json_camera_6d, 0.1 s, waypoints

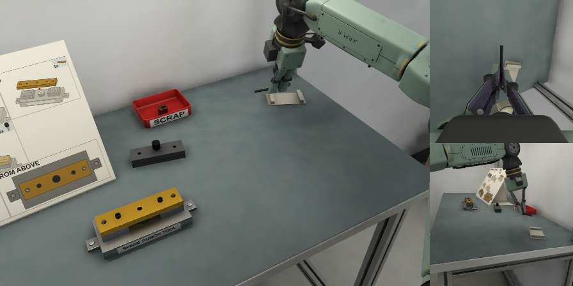R 152 -144 942, -4 54 84, -24 -82 52, 5. Base. Camera 587, -2 -77 -64
{"arm": {"position": [0.152, -0.144, 0.942], "rotation": [-0.971, 0.177, -0.162, -0.237, -0.821, 0.520], "gripper": 0.005}, "base": [0.000, 0.000, 0.000]}

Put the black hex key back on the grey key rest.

{"arm": {"position": [0.187, -0.165, 0.983], "rotation": [-0.997, 0.070, -0.029, -0.076, -0.926, 0.370], "gripper": 0.000}, "base": [0.000, 0.000, 0.000]}
